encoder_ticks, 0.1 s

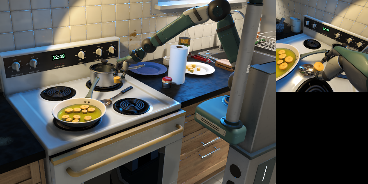R joints -39 19 110 8 37, 502 397 157, -7 40 -91, 98 18 0, 18, tips 15 24 124, 15 69 125, 6 45 64. Torso joints 657. Base. Camera -723 1067 725, 76 -49 -42, -53 -85 4
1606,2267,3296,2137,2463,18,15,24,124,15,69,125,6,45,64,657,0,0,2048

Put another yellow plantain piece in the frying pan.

1544,2298,3274,2125,2470,2,16,31,123,17,62,124,6,45,64,657,0,0,2048
